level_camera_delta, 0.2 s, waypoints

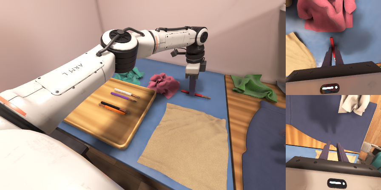R 379 287 148, 0 100 0, -42 0 -91, 28. L 245 381 446, 20 98 -5, 42 -4 91, 12. Base. Head 32 42. Camera 397, 0 67 74, 100 0 0

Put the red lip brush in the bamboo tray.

R500500500 L499497499500500500498 B500500500 E501500
